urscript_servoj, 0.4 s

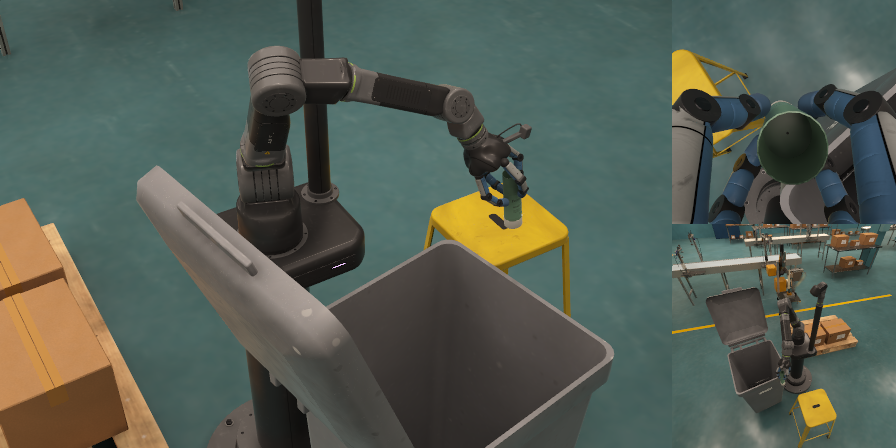R joints 22 25 91 118 132 -37 -8, 302 437 978, 29 46 -84, 28 -88 -39, 38, tips 0 -25 146, 26 0 146, 0 28 146, -26 0 145. Camera 1562 -626 2183, -70 36 -62, 48 88 -4
servoj([0.3861, 0.4296, 1.5890, 2.0522, 2.3005, -0.6403, -0.1338])
rq_move(191)
set_thumb([0.000, -0.025, 0.146])
set_index([0.026, 0.000, 0.146])
set_middle([0.000, 0.028, 0.146])
set_ring([-0.026, 0.000, 0.145])

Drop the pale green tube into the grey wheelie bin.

servoj([0.7128, 0.4750, 1.6774, 2.0859, 2.2944, -0.6497, -0.2121])
rq_move(216)
set_thumb([0.000, -0.020, 0.144])
set_index([0.016, -0.001, 0.142])
set_middle([0.001, 0.017, 0.141])
set_ring([-0.018, 0.003, 0.142])
